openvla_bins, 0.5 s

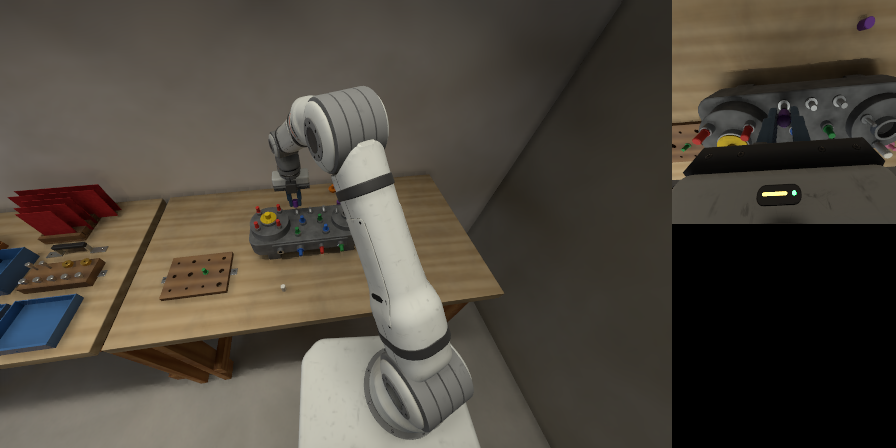R -140 -75 821, 1 66 75, 99 -11 9, 18. Base. Head -3 49. Camera 725, 0 -65 -76

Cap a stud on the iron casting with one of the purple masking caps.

128 131 130 164 123 132 38 128 128 128 128 128
